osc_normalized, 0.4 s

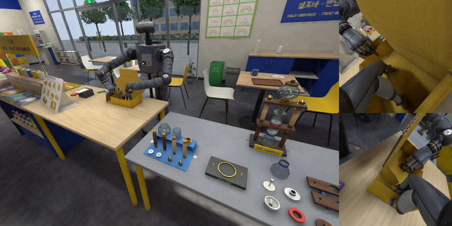R 471 -218 839, 1 -15 -99, -6 99 -15, 0, tips 16 31 123, 21 43 123, 4 44 123, -12 47 122, -28 49 109. L 467 -4 795, -7 -3 -100, 24 97 -4, 93, tips 16 9 124, 21 -96 127, 5 -102 125, -13 -102 121, -28 -100 104. Base. Camera 1359 948 1394, -75 -42 -51, -47 88 -4

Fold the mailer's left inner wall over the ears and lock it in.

[-0.006, 0.090, 0.252, 0.118, 0.009, -0.003, 1.00, 0.000, 0.000, 0.000, 0.000, 0.000, 0.000, 0.000, 0.000, 0.000, 0.000, 0.000, 0.000, 0.000, 0.000, 0.000, 0.000, 0.000, 0.000, 0.000, 0.000, 0.000, -0.67, -0.001, 0.016, -0.002, -0.005, -0.009, -0.004, -0.001, -0.006, -0.001, 0.000, 0.000, 0.000, 0.000, 0.000, 0.000, 0.000, 0.000, 0.000]
